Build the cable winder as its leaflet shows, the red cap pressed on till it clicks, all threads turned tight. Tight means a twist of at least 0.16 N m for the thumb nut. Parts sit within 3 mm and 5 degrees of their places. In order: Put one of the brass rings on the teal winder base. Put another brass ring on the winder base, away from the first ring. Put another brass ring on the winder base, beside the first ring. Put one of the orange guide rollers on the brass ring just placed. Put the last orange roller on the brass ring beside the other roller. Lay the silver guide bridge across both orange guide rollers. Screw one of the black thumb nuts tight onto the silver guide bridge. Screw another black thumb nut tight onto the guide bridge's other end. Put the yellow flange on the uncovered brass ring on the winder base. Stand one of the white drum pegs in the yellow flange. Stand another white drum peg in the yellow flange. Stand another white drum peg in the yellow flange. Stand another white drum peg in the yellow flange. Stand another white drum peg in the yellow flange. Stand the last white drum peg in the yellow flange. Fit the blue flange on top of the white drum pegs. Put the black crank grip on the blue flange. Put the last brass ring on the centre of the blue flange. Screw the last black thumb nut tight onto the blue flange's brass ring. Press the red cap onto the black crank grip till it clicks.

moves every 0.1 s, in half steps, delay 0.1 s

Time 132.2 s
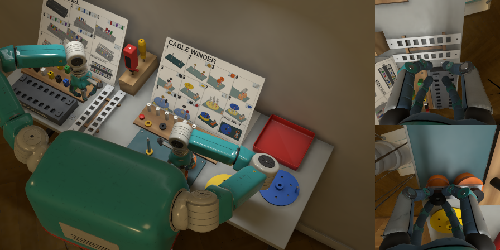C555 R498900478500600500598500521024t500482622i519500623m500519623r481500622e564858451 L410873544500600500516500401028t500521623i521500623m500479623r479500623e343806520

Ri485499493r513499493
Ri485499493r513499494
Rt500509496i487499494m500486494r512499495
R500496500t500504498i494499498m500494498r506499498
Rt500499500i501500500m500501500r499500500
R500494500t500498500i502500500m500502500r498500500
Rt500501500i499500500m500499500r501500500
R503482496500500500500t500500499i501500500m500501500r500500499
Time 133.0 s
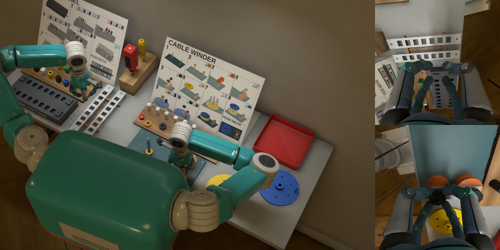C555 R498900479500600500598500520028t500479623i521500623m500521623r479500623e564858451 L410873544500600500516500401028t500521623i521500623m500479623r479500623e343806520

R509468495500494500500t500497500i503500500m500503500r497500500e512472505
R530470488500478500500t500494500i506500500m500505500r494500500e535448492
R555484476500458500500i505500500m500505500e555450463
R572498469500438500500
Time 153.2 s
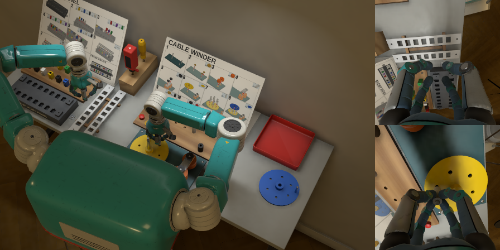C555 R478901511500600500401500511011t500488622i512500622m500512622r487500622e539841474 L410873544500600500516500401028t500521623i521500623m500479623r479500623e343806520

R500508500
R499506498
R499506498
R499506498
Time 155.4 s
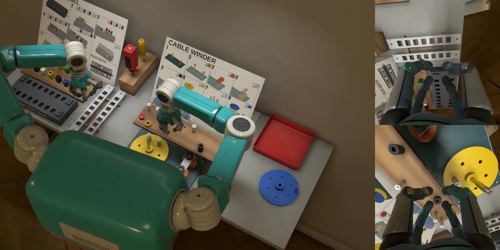C555 R493891520500600500414500551027t500480623i520500623m500520623r479500623e548836471 L410873544500600500516500401028t500521623i521500623m500479623r479500623e343806520

R587528546499576498500
R570528537501556497500
R548528524502532499500
R525516512500512500500
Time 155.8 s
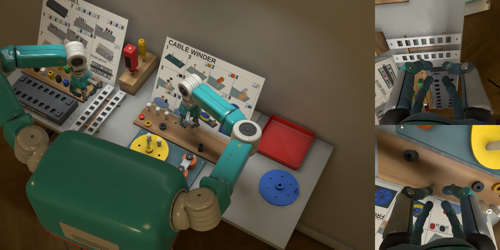C555 R510898529500600500449500586027t500480623i521500623m500520623r479500623e551839469 L410873544500600500516500401028t500521623i521500623m500479623r479500623e343806519

hold
R497496499502500499500
hold
hold
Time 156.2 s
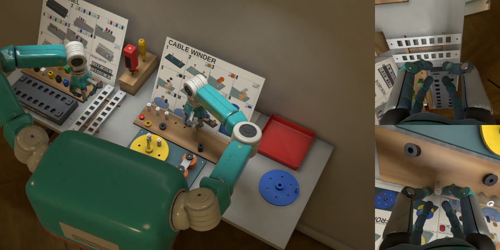C555 R511899530500600500451500587027t500480623i521500623m500520623r479500623e551840469 L410873544500600500516500401028t500521623i521500623m500479623r479500623e343806519

R499514498
R499528498t500504500i496500500m500496500r504500500
R499532498t500505500i495500500m500495500r505500500
R500528500i495500500m500495500
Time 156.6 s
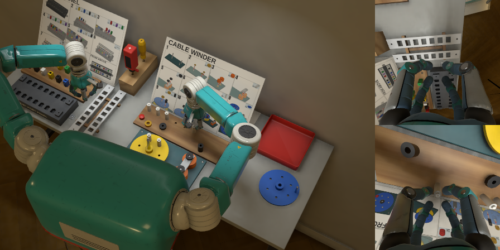C555 R511903530500600500451500587024t500481623i520500623m500519623r481500623e550843469 L410873544500600500516500401028t500521623i521500623m500479623r479500623e343806519

R499516498t500505500i494500500m500495500r505500500
Rt500505500i494500500m500495500r505500500
Rt500501499i497500499m500498499r502500499
Rt500504497i493500496m500492496r507500496
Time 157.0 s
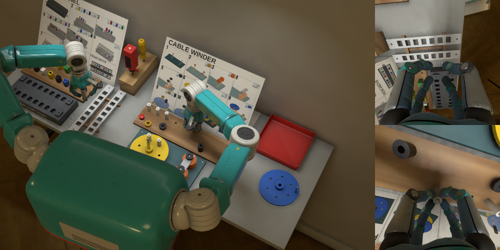C555 R511907530500600500451500587014t500487623i514500624m500514624r486500623e549844469 L410873544500600500516500401028t500521623i521500623m500479623r479500623e343806519

R499494498t500508496i489500493m500487493r511500494
R495478496t500509496i488500493m500487493r512500494
R490460490m500488494
R469452473i489500495
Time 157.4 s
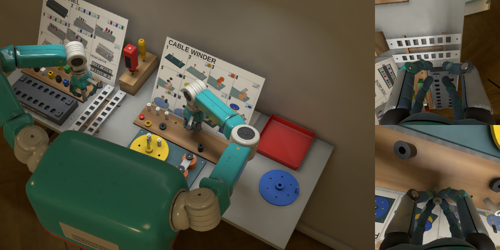C555 R511904530500600500451500587011t500488622i512500622m500512622r487500622e550842469 L410873544500600500516500401028t500521623i521500623m500479623r479500623e343806520

R450454455
R436462442e506486499
R430468436e499486503
R429472437
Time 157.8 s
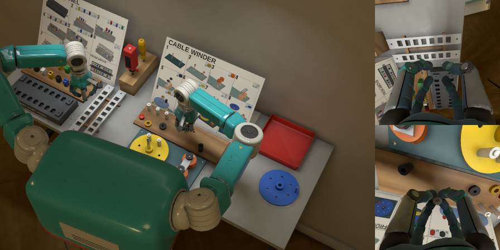C555 R499895520500600500451500587011t500488622i512500622m500512622r487500622e551839468 L410873544500600500516500401028t500521623i521500623m500479623r479500623e343806520

R429474437
R429478437
R432486439
R446506452
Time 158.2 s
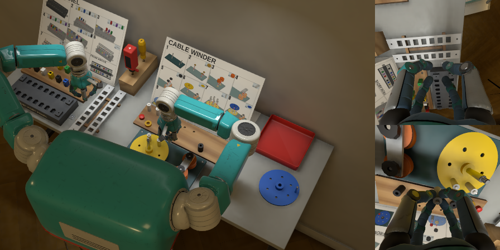C555 R484891506500600500451500587011t500488622i512500622m500512622r487500622e547839471 L410873544500600500516500401028t500521623i521500623m500479623r479500623e343806520

R464526467
R481540483
R494542494
R499526498
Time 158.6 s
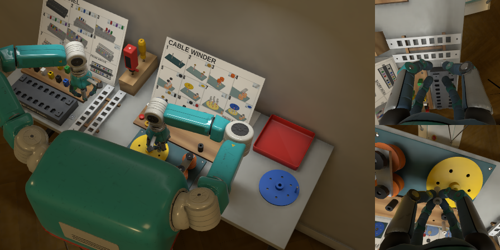C555 R478898500500600500451500587011t500488622i512500622m500512622r487500622e544844471 L410873544500600500516500401028t500521623i521500623m500479623r479500623e343806520

R500508500
hold
hold
hold
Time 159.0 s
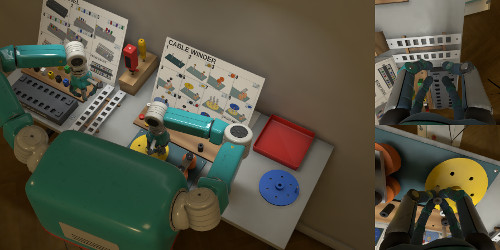C555 R478900500500600500451500587011t500488622i512500622m500512622r487500622e544845471 L410873544500600500516500401028t500521623i521500623m500479623r479500623e343806520

R499500498
R499504498
R499508498
R499508498
R499506498
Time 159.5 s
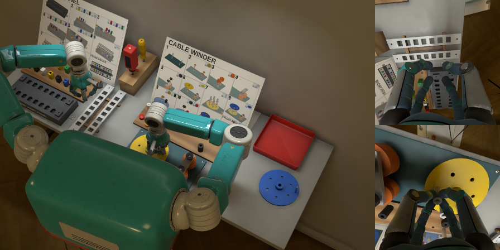C555 R477902500500600500451500587011t500488622i512500622m500512622r487500622e544846470 L410873544500600500516500401028t500521623i521500623m500479623r479500623e343806520

R499506498
hold
hold
hold
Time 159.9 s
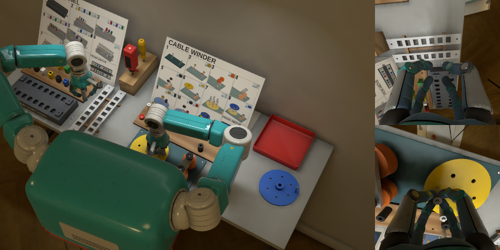C555 R477903500500600500451500587011t500488622i512500622m500512622r487500622e544846470 L410873544500600500516500401028t500521623i521500623m500479623r479500623e343806520

R500500500t500504498i494500497m500494497r505500498 L523508504500502500500
Rt500501500i499500500m500499500r501500500 L549518510
Rt500498500i502500500m500502500r499500500 L576530518500506500500
R501496497t500497500i503500500m500503500r497500500 L592536522500508500500
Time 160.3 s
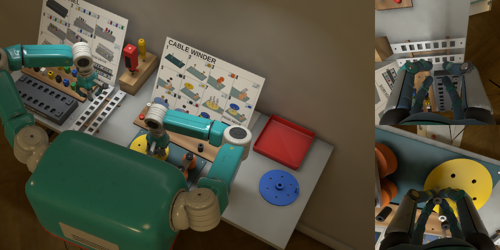C555 R477903500500600500451500587013t500487623i513500623m500514623r486500623e544846470 L420877546500600500514500401028t500521623i521500623m500479623r479500623e352809525

Rt500496500i504500500m500504500r496500500 L599540523500510500500
R499490498t500495500i506500500m500506500r494500500 L599540523500510500500
R499470498t500495500 L601540522502512499500
R500446500t500496500i505500500m500504500 L599540523502512499500
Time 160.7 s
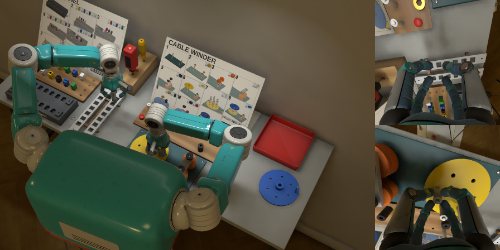C555 R477901500500600500451500587023t500482623i518500623m500519623r481500622e544845470 L442886552499600499506499400028t500521623i521500623m500479623r479500623e374817533

R505430497t500492500i508500500m500508500r492500500 L599540523502510499500
R517424489 L596540520502508499500
R547436474e550458484 L578538517502506499500
R576454460e576470463 L557532512502504499500
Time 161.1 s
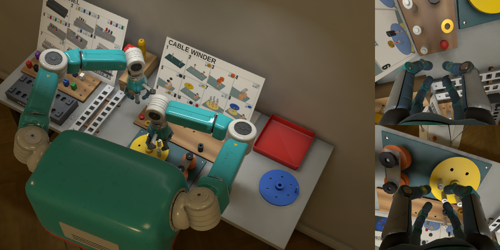C555 R483886498500600500451500587037t500474623i525500623m500525623r475500622e550837470 L462895557499600499500499400028t500521623i521500623m500479623r479500623e396825534

R591468454 L528516505
R596476450 L507504501
R597480449
R599482448
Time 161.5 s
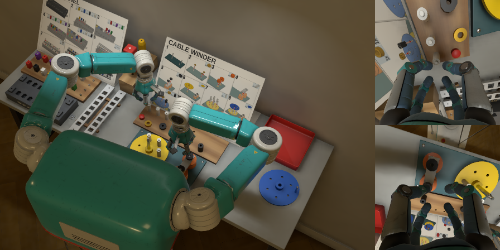C555 R503881487499600500451500587039t500474623i526500623m500526623r474500623e569833455 L466898558500600500499500400028t500521623i521500623m500479623r479500623e400828533

R600482449
R599480448499500498500
R597480449
R597480449 L499496498
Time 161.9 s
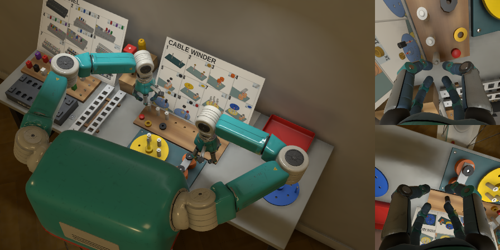C555 R525877477500600500451500587039t500474623i526500623m500526623r474500623e584828434 L466898558500600500499500400028t500521623i521500623m500479623r479500623e400827533

R598480450
R594480451
R580482458
R561488466
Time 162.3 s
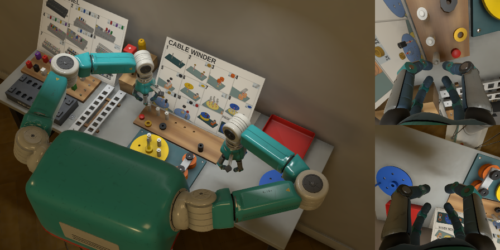C555 R546874467500600500451500587039t500474623i526500623m500526623r474500623e591820409 L466898557500600500499500400028t500521623i521500623m500479623r479500623e400827533

R532494483
R511496494
R500496500
hold
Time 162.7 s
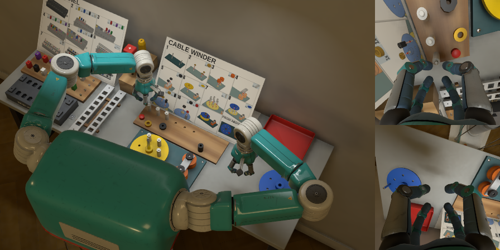C555 R550873465500600500451500587039t500474623i526500623m500526623r474500623e591818404 L466898558500600500499500400028t500521623i521500623m500479623r479500623e400827533

hold
hold
R499498498
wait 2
R499498498 L508510493
L514524488t500496500i496500500m500504500r504500500
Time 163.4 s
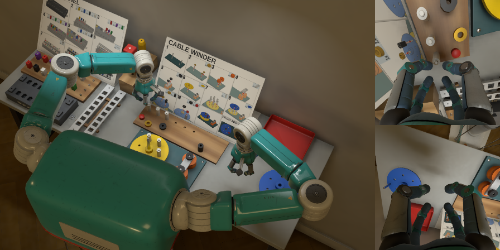C555 R550873465500600500451500587039t500474623i526500623m500526623r474500623e591818405 L466898558500600500499500400028t500521623i521500623m500479623r479500623e401828533

L510536490t500495500
R499498498 L504536495t500495500i495500500m500505500r505500500
L499522498t500495500i495500500m500505500r505500500
Lt500495500i495500500m500505500r505500500
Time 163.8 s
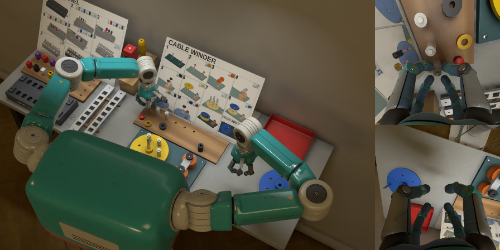C555 R550873465500600500451500587039t500474623i526500623m500526623r474500623e591819405 L468906556500600500499500400020t500516623i517500623m500483623r483500623e403832532

L499498498i495500500m500505500r505500500
Lt500497499i495500498m500505498r505500498
Lt500494496i491500495m500510495r509500495
Lt500492495i488500493m500512493r511500493
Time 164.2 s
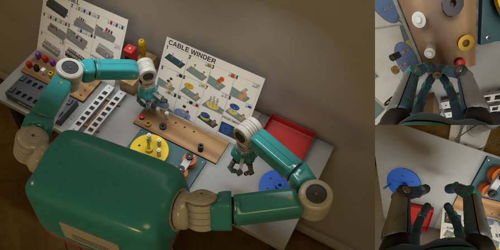C555 R550873465500600500451500587039t500474623i526500623m500526623r474500623e591819405 L468906556500600500499500400013t500513623i513500623m500486623r487500623e403832532

L500486496t500493496i489500494m500511494r510500494
L500466491t500493496i489500494m500511494r510500495
L496454472r510500495
L490452444m500512494e473460508
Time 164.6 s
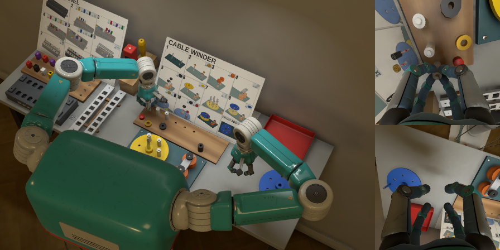C555 R550873465500600500451500587039t500474623i526500623m500526623r474500623e591819405 L468902555500600500499500400011t500512622i513500622m500487622r488500622e401829533

L486456421e470458507
L483462411
L483470407
L484472404
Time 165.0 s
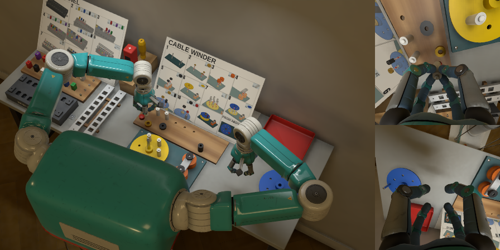C555 R550873465500600500451500587039t500474623i526500623m500526623r474500623e591819405 L464894538500600501499501400011t500512622i513500622m500487622r488500622e394821534

R499498498 L484474404
L484478404
L486492416
L490512440
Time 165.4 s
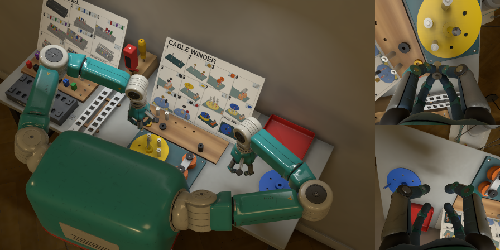C555 R550873465500600500451500587039t500474623i526500623m500526623r474500623e591819405 L460890517500600501499501400011t500512622i513500622m500487622r488500622e393818534

L493532463
L496544484
L497538495
L499518498
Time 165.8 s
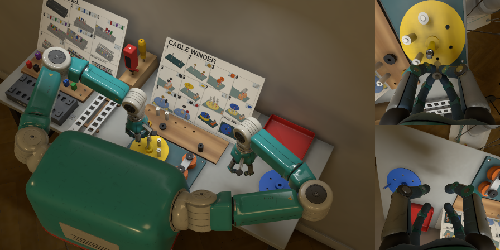C555 R550873465500600500451500587039t500474623i526500623m500526623r474500623e591819405 L459897511500600500499500400011t500512622i513500622m500487622r488500622e395823534

hold
hold
hold
L498500501
L498504501
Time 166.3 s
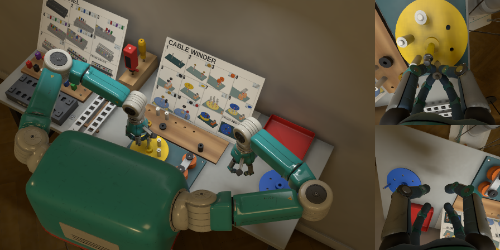C555 R550873465500600500451500587039t500474623i526500623m500526623r474500623e591819405 L459899511500600500499500400011t500512622i513500622m500487622r488500622e395823534

L496508502
L497508499
L497508499
L499508498
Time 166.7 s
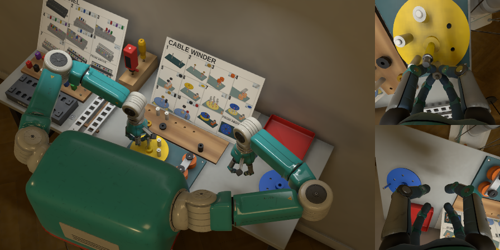C555 R550873465500600500451500587039t500474623i526500623m500526623r474500623e591819405 L459901511500600500499500400011t500512622i513500622m500487622r488500622e394824534

L499506498
L499504498
hold
hold
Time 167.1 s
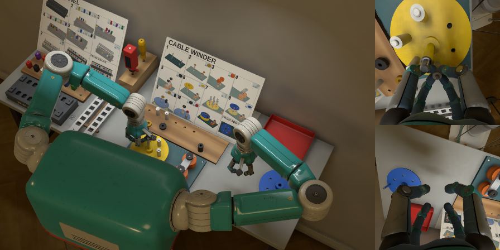C555 R550873465500600500451500587039t500474623i526500623m500526623r474500623e591819405 L459902511500600500499500400011t500512622i513500622m500487622r488500622e394825534

hold
L500498500t500497498i494500497m500506497r505500498
L500500500t500500501i499500500m500501500r501500500
L499498498t500501500i502500500m500498500r499500500
Lt500503500i503500500m500497500r497500500
L499496498t500504499i504500499m500496499r496500499
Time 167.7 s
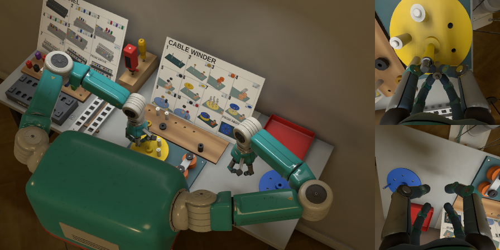C555 R550873465500600500451500587039t500474623i526500623m500526623r474500623e591819405 L459902511500600500499500400014t500513623i514500623m500486623r487500623e394825534

L499490498t500506500i505500500m500495500r494500500
L502470499
L503448501t500504501i504500501m500496501r496500501
L504436507e494456501
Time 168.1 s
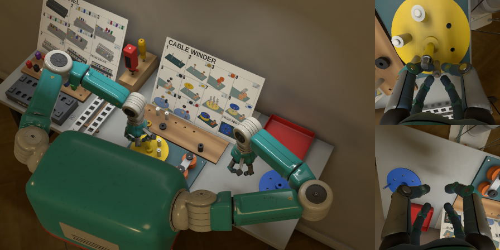C555 R550873465500600500451500587039t500474623i526500623m500526623r474500623e591819405 L459898511500600500499500400024t500519622i519500622m500481623r481500622e394822534

L507438521
L521464550
L534492577r499500500
L540514594
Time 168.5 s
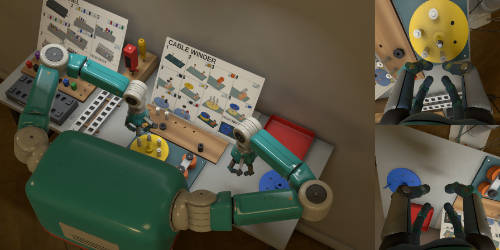C555 R550873464500600500451500587039t500474623i526500623m500526623r474500623e591819405 L462889519500600500499500400028t500520623i520500623m500480623r480500623e395818533

L542522598
L542524600
L540526594
L533528576
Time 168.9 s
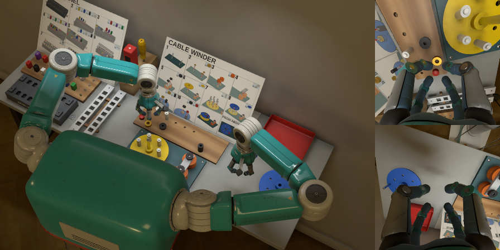C555 R550873465500600500451500587039t500474623i526500623m500526623r474500623e591819405 L472894541499600500499500400028t500520623i520500623m500479623r479500623e404824532

L524526555
L511516528
hold
hold
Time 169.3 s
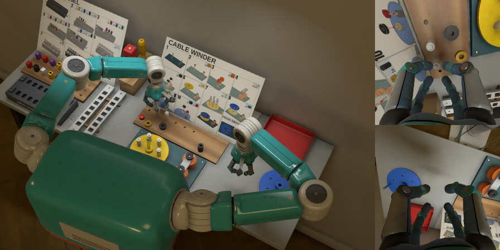C555 R550873465500600500451500587039t500474623i526500623m500526623r474500623e591819405 L476899551499600500499500400028t500520623i520500623m500479623r479500623e409828530

hold
L502512499
L504528498t500496500i496500500m500504500r503500500
L501534497t500495500m500505500r504500500
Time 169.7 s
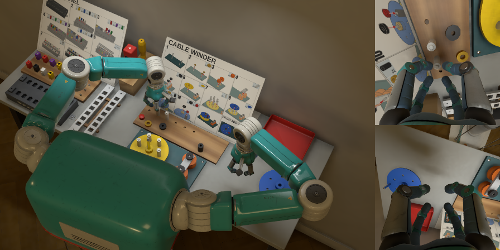C555 R550873465500600500451500587039t500474623i526500623m500526623r474500623e591819405 L477901551500600500499500400028t500520623i520500623m500479623r479500623e410830530

L499528498t500495500i495500500m500505500
L499516498t500495500i495500500m500505500r504500500
Lt500495500i495500500m500505500r504500500
Li496500500r504500500
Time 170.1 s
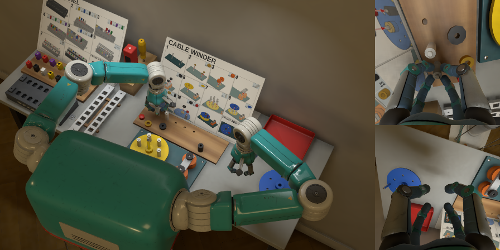C555 R550873465500600500451500587039t500474623i526500623m500526623r474500623e591819405 L477906551500600500499500400016t500514623i515500623m500485623r484500623e411833529

Lt500499500i499500500m500502500
Lt500497498i495500498m500506497r504500498
Lt500493496i490500495m500511494r509500495
L499494498t500494497i492500496m500509495r506500496
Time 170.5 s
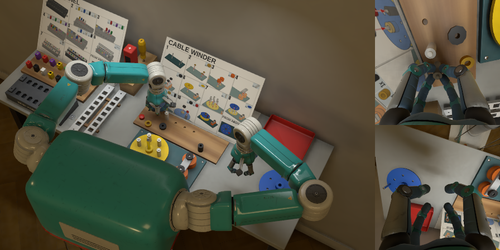C555 R550873465500600500451500587039t500474623i526500623m500526623r474500623e591819405 L477906551500600500499500400013t500513623i513500623m500486624r486500623e411833529

L499472498499502498500
L499450494499504498500t500495497i493500496m500509496r506500497
L492440473500508500500
L483442448500514500500t500494497m500509495r507500497
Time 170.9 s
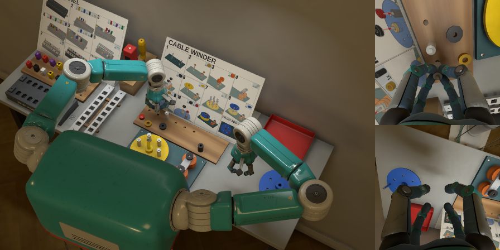C555 R550873465500600500451500587039t500474623i526500623m500526623r474500623e591819405 L477900550500600500497500400012t500512623i512500622m500487623r486500622e408828531

L474450423500518500500i493500496m500510495
L467464406500522500500i492500496r508500496
L466470400500524500500t500493496i491500495m500511494r509500495e467464507
L464472397498526501500t500492496i490500494m500513493r510500495
